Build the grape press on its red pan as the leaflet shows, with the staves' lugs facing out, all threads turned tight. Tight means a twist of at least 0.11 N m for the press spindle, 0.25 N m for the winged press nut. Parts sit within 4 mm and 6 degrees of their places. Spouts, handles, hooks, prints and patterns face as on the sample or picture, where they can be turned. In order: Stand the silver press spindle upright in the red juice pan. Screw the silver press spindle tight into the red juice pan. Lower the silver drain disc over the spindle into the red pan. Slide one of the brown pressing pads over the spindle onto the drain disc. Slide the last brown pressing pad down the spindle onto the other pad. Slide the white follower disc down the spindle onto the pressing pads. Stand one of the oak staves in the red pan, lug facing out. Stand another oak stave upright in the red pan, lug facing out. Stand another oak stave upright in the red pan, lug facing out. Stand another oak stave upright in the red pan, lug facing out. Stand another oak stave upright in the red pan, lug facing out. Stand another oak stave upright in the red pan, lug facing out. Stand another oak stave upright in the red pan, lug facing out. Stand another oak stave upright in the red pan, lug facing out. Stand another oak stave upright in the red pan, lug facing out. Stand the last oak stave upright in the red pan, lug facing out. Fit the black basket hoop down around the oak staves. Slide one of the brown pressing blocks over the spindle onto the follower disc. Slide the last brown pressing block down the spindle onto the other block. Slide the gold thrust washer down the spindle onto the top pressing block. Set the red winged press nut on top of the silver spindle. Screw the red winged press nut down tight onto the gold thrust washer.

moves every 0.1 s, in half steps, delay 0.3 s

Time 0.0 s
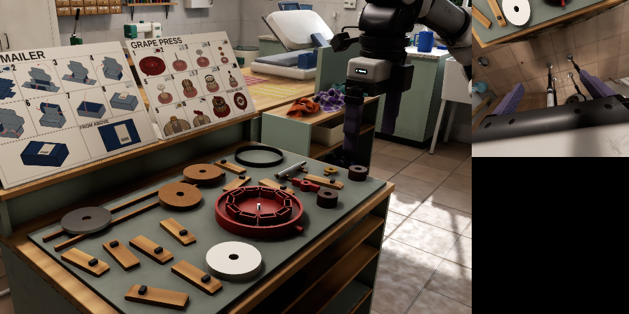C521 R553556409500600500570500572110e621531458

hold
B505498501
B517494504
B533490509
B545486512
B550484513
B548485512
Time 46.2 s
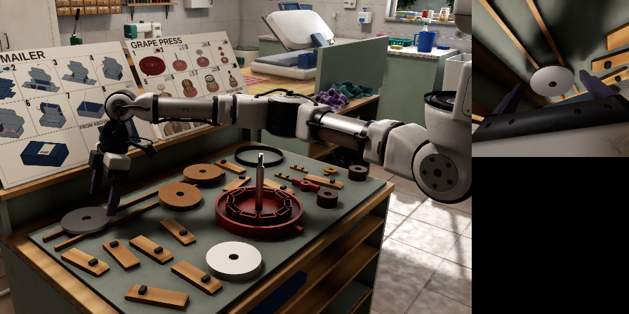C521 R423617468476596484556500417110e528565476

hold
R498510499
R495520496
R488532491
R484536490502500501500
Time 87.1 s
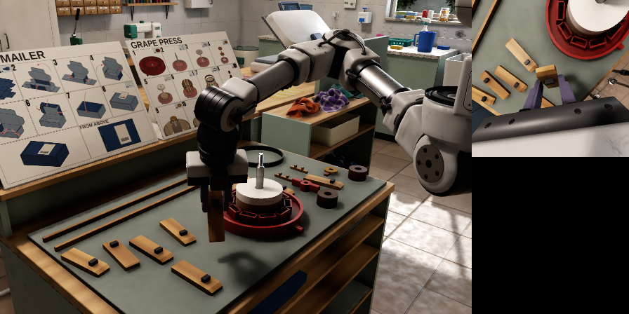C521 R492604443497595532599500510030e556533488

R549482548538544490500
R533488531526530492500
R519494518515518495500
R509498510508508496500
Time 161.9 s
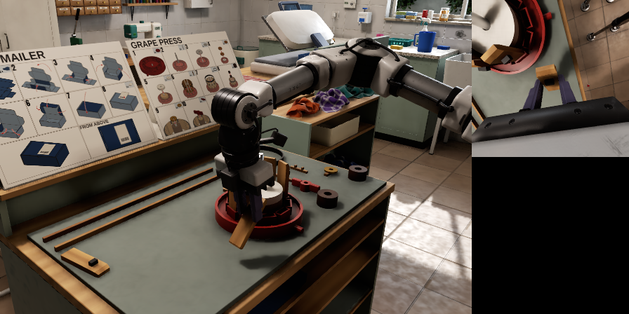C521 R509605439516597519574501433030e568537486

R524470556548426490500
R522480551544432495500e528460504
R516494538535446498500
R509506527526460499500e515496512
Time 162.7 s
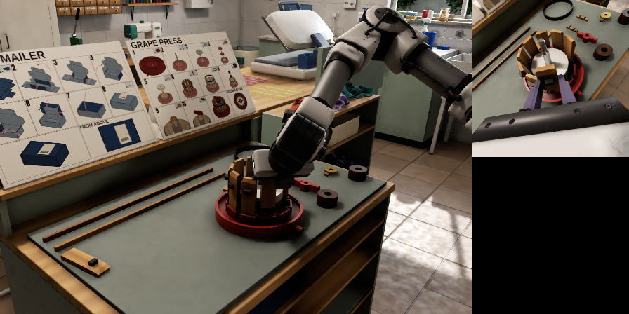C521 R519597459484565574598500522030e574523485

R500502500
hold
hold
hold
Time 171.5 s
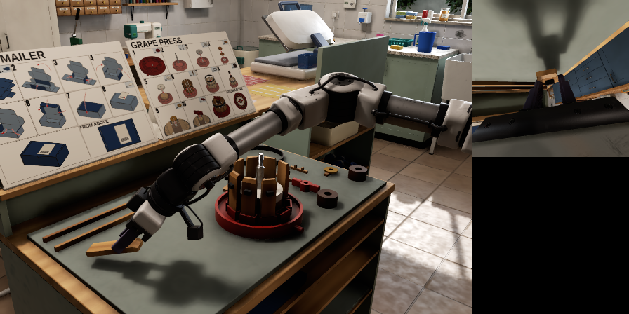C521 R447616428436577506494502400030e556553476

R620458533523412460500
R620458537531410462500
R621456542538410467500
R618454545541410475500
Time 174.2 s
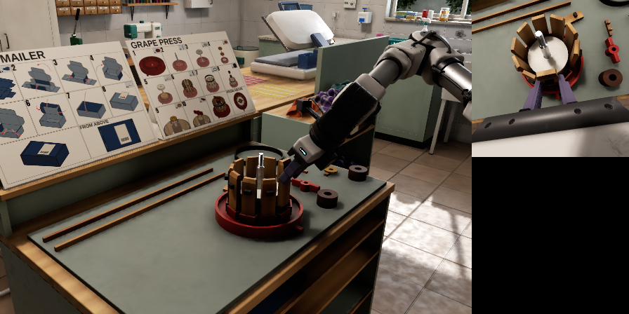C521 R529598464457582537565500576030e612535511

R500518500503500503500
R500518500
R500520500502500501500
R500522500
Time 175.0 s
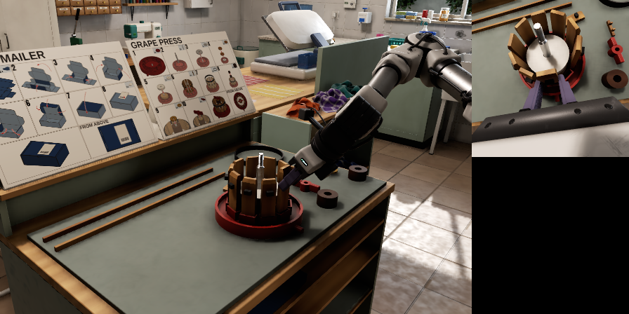C521 R529602464453579540565499576030e610537511

hold
hold
R497520503
R497512503
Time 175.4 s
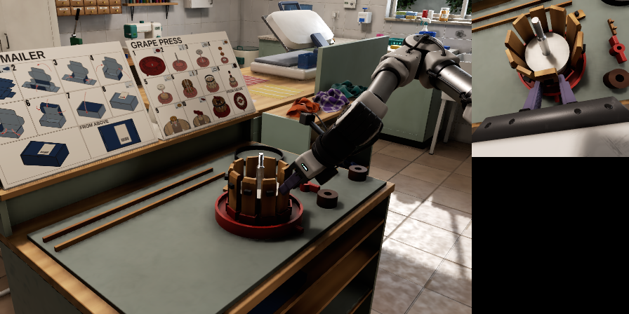C521 R529604464453578541565499576030e609538511

R497498503
R499484502
R499474502497500497500
R499474502495500496500
R499484502495498496500
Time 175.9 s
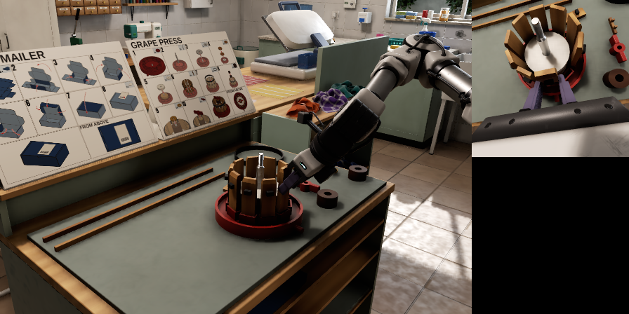C521 R529604464455580539564499576030e609537511

R499492502497498497500
R500498500499500497500
R500500500
R500500500
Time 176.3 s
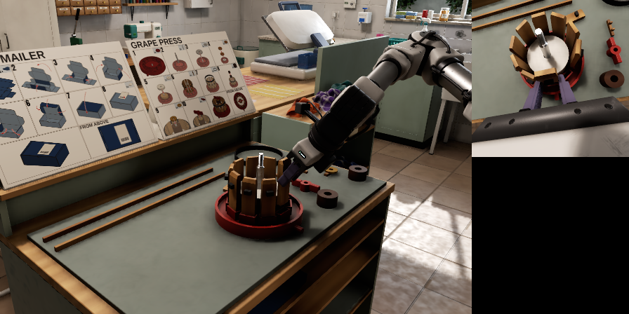C521 R529599465457582537564499577030e612535511

hold
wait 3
R500506500
R500510500
R501516498e496514505
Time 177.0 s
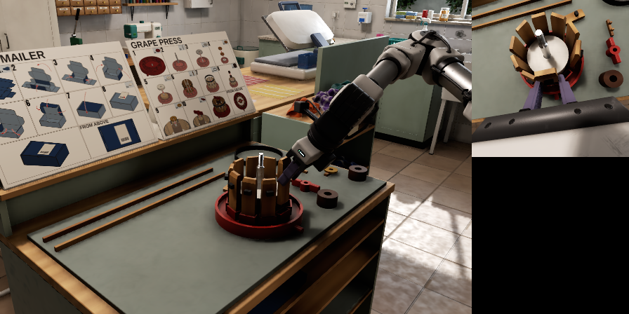C521 R529599465458583536564499577030e612535511

R501520498
R501522498
R501522498
R500524500
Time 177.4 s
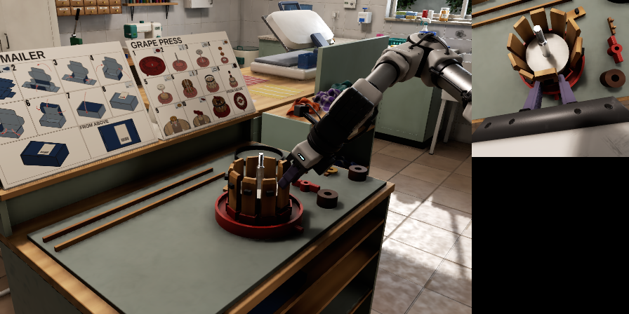C521 R529602464458583536564499577030e611537511

R502526501
R500524500
R501518498
hold
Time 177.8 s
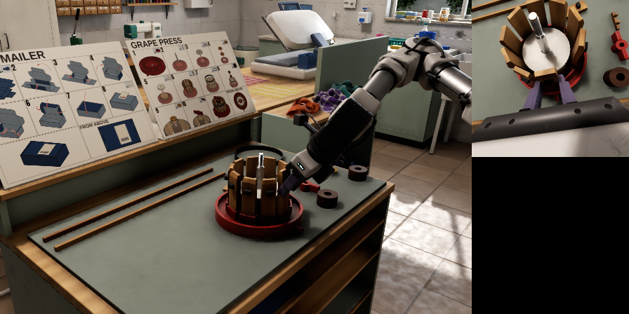C521 R529606464458583537564499577030e610539512

R500502500
R500502500500500500500
hold
hold
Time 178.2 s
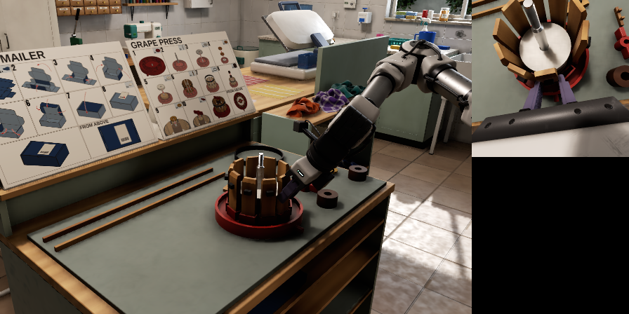C521 R529609464457583537564499577030e609541512

R500502500500500500510
R500502500500500500505
hold
hold
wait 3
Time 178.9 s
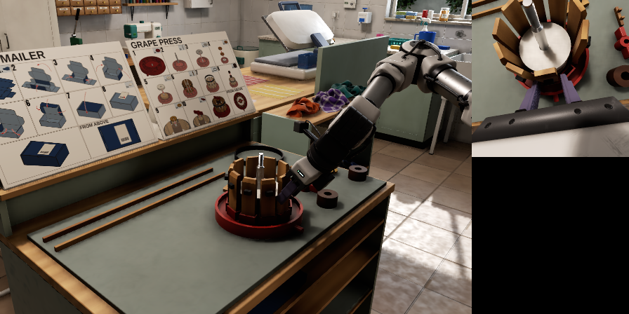C521 R529609464457583537564499577035e609541512

hold
hold
hold
hold
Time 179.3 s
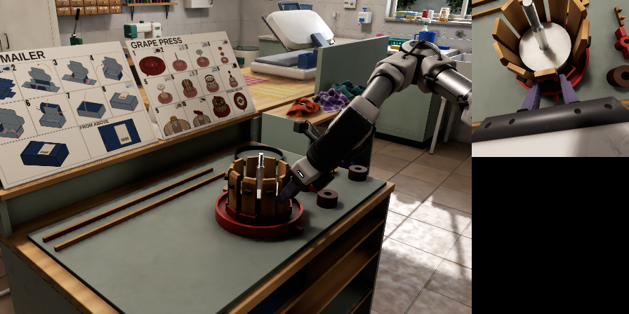C521 R529609464457583537564499577035e609541512

hold
hold
hold
hold
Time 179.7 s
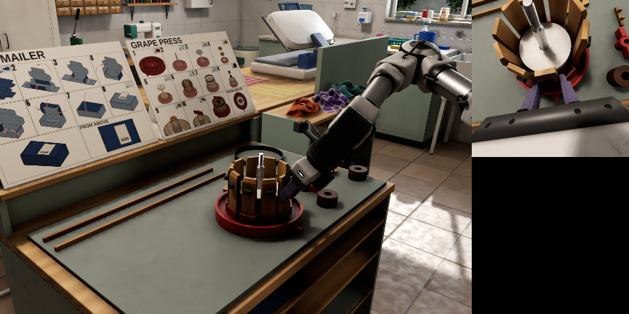C521 R529609464457583537564499577035e609541512

hold
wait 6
R503498497
R508492495
R512474491
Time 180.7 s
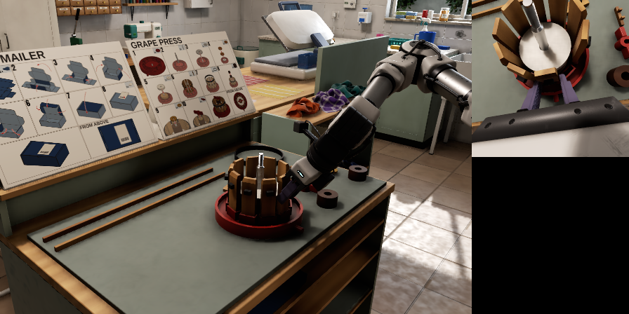C521 R529609464457583537564499577035e609541512

R513454494498502499508
R515436505495508496500
R520430522491512490500
R524440545483522483500e549488505
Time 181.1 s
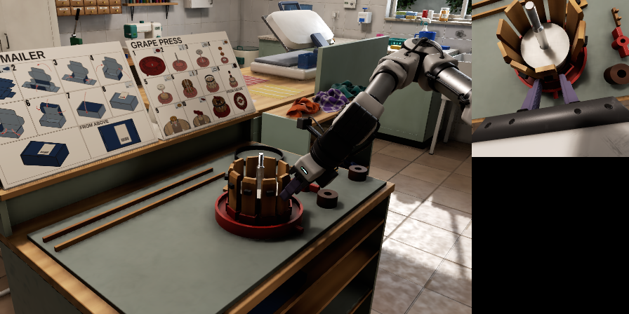C521 R531606463457583537564499577035e609539512

R527458565473530475500e552508510
R523482583463540472500
R518500592457546472500
R506510589453548472500
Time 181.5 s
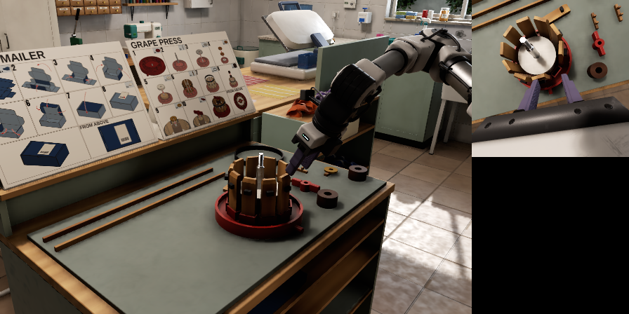C521 R535593469469589533573500568043e617534512

R491512582451548476500
R473516575449548482500
R458522570448550485500
R446534566446550491500
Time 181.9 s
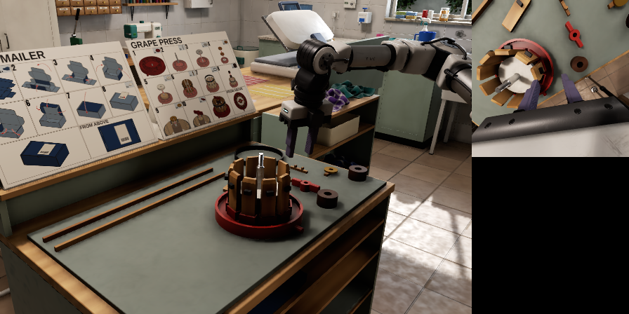C521 R537592488496600507592501540043e625540514

R436544564446550497500
R432556565446548502500
R428562563447548506500
R428562563449548511500
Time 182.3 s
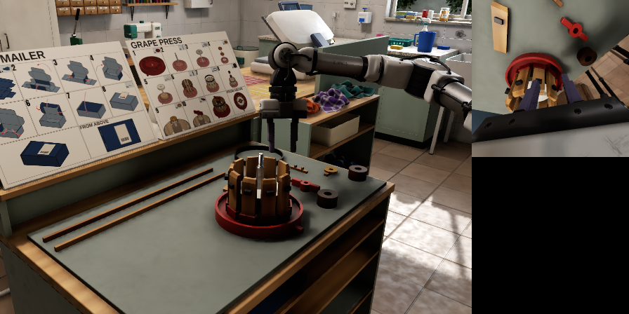C521 R528597502501595468600501505043e618552516

R432558563454546515500
R445552557462540516500
R459540547469532514500
R474526531481520510500
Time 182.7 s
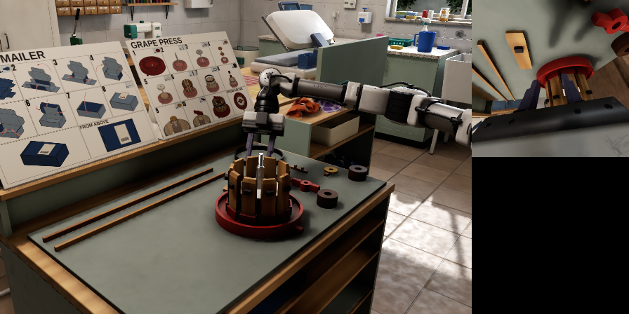C521 R513609516480575437595501470043e608569514

R485514518491512507500
R493506508497506503500
hold
R497500501500500500500
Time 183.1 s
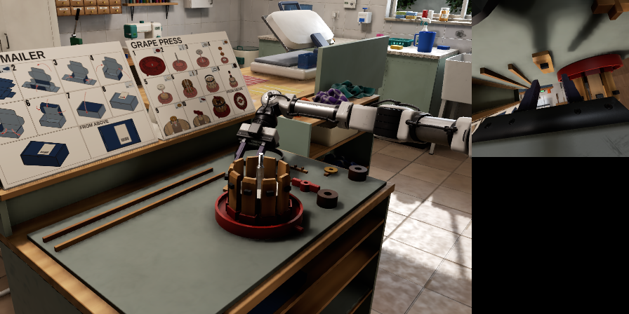C521 R505616524461559429588501452043e600579511

hold
R500498500
hold
hold
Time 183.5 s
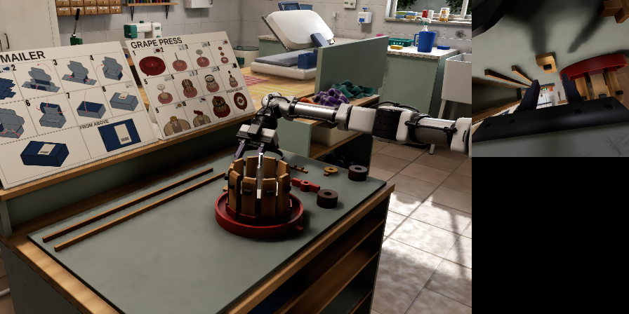C521 R505617525459558429587501450043e599580510

hold
R498512495
R496522492
R495532490
R494536487
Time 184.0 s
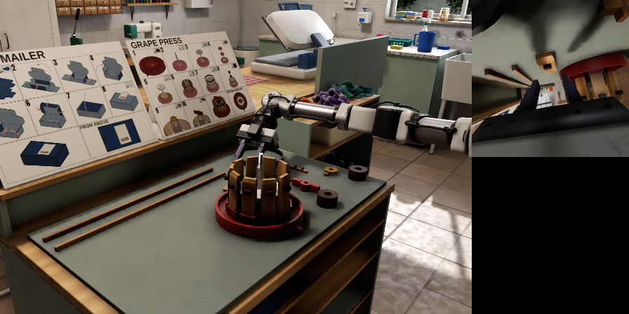C521 R505617525459558429587501450043e600580510

R495528490
R496514494
R499506497
hold
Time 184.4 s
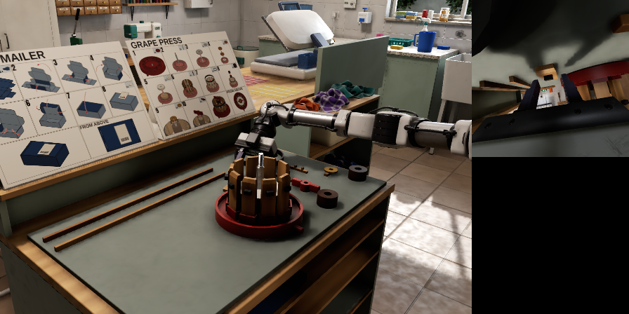C521 R504624523459558429587501451043e599583509

hold
R500500500500500500460
R500500500500500500460
R500500500500500500460
hold
R500502500500500500468
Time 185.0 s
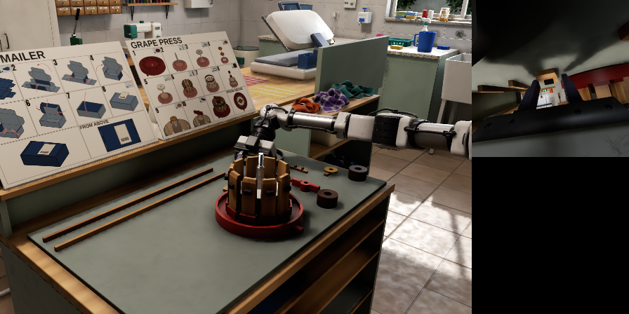C521 R503625522459558429587501450043e599584509

hold
hold
hold
hold
hold
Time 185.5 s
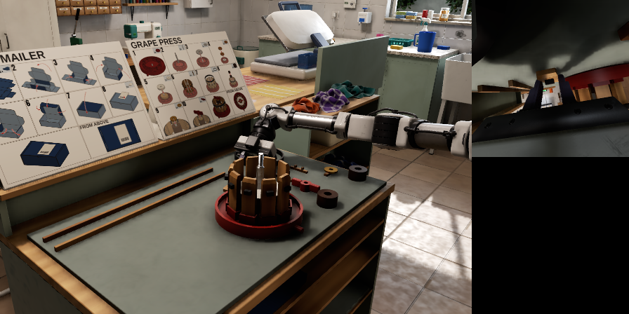C521 R503625522459558429587501450030e599584509

hold
R500496500
R504486499503498499500
R516468497507490498500
R530450494513482494500
R551438489522470491500
R568436484532458488500
R580444478542446490500
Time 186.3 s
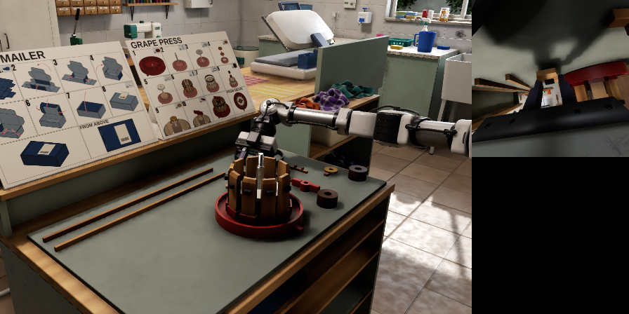C521 R505621522463561430589502454030e601582510

R582454473548438492500
R578462467550434497500
R567464463551434501500
R552466455550434508500
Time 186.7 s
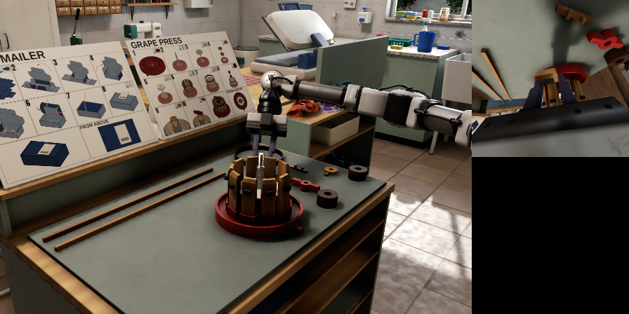C521 R520608518489580441599503486030e607570514

R540464449548434513500
R529464443546434521500
R521464437544434527500
R514464433540434531500
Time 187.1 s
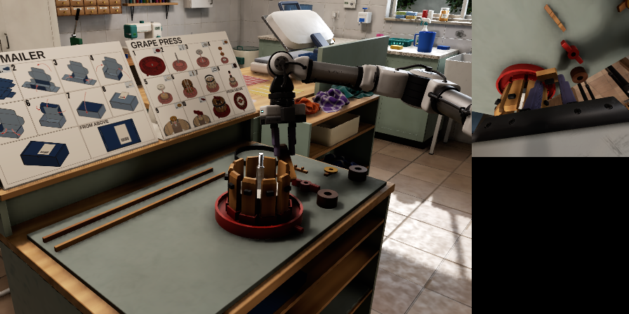C521 R533601509507596474594502534030e617558516

R511468429534434536500
R510482427528436540500
R508496426525436543500
R506510430520440544500
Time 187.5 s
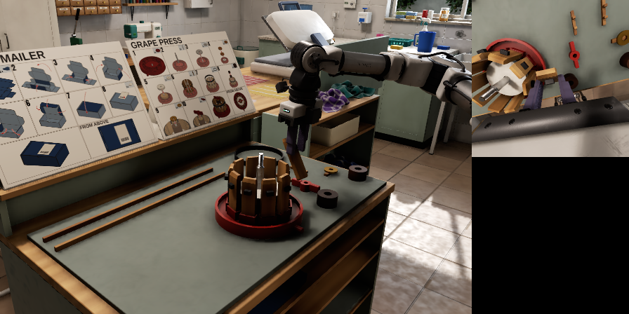C521 R538593494487599508562501579030e630549517

R504516436515446542500
R496518452507458532500
R486516467504470523500
R476514485502484511500
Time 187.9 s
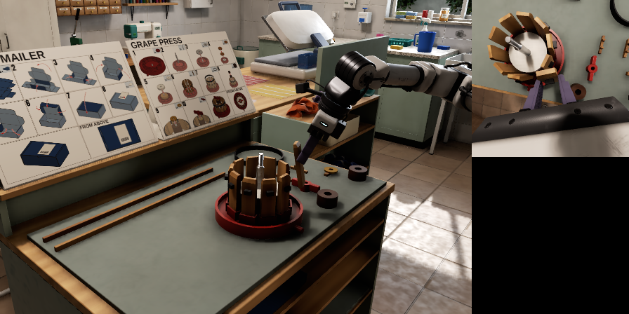C521 R539594480457590511527501596030e641555517

R472510496501494504500
R478506501
R487502502
hold
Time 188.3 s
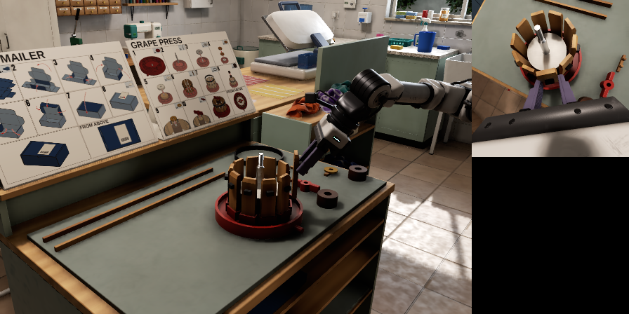C521 R536597474443582504508500600030e647566516

R497500501
hold
hold
hold
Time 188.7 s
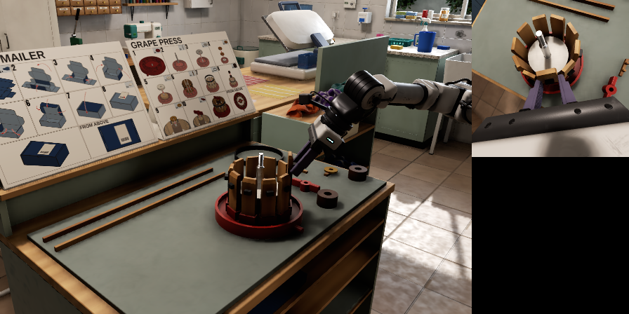C521 R533597475443582504508500600030e644566517

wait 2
R500504500
R500510500
R501514498
R501518498502498501500
R501518498
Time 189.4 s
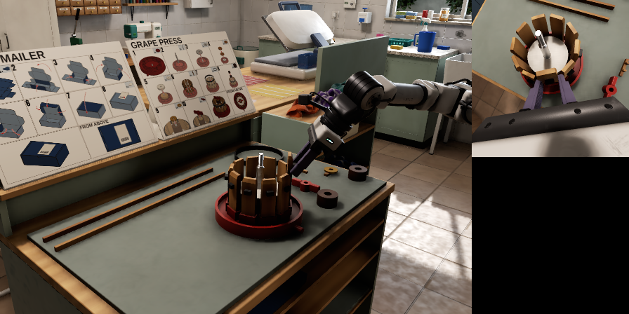C521 R533598475443582504508500600030e644566517

R500520500
R500522500
R501526498
R500522500
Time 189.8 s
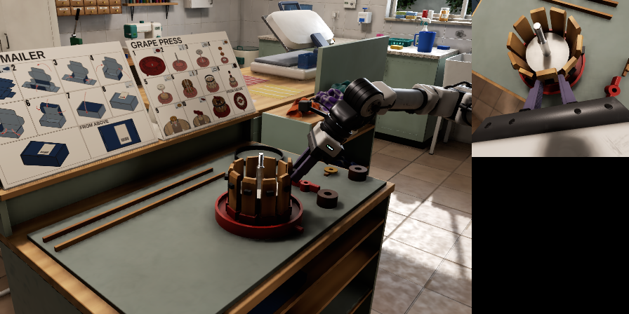C521 R533602474443582504507499600030e644568517

R500516500
R500508500
hold
hold
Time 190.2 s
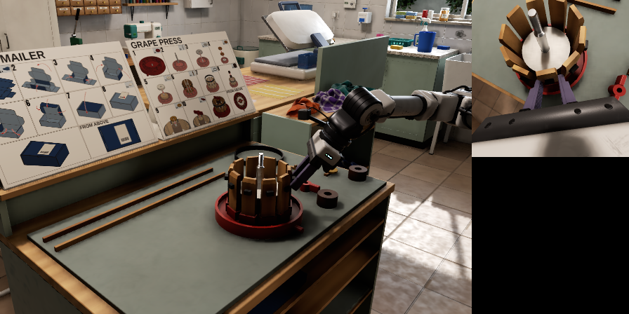C521 R533607475443582505507499600030e645570517

R500502500498500499510
R500502500498500499505
hold
R501502498501500498500
hold
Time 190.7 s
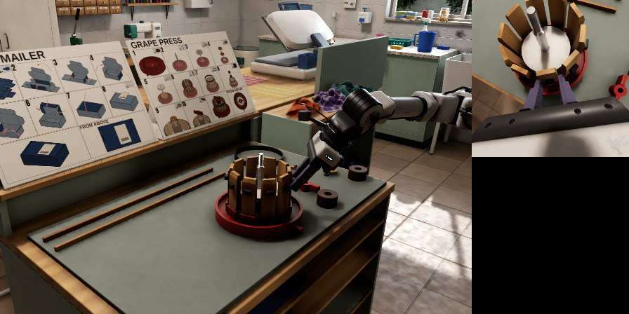C521 R533607475442581504507500600030e645571516

hold
hold
hold
R504498501
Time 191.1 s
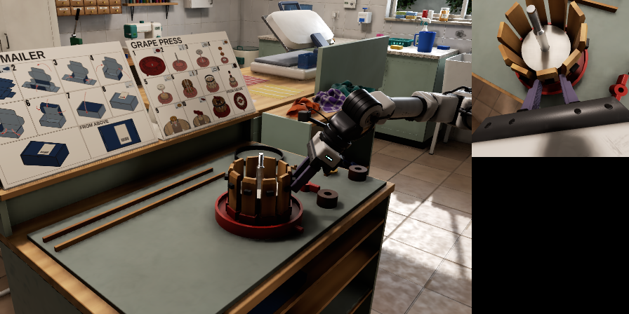C521 R533607474443582504507500600035e645571516

R508492501
R514476503500502500500
R516460510501508498488
R515448529498518495500
